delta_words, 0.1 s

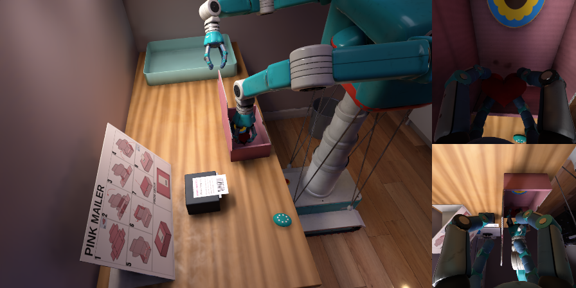R -28 558 929, 9 77 -63, 78 -45 -44, 49, tips 0 -31 124, 32 0 123, 0 32 124, -32 0 123. L 65 723 673, -4 99 -10, 60 10 80, 49, tips 0 34 123, 34 0 123, 0 -29 123, -29 0 123. Base. Camera 795, -4 75 66, 100 6 0

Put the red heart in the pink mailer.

R right 0 open 1t500500500i500500500m500500500r500500500 L left 3 down 41 away 3 cw 1 close 15t500489497i483497495m498518493r518497493 B500500500
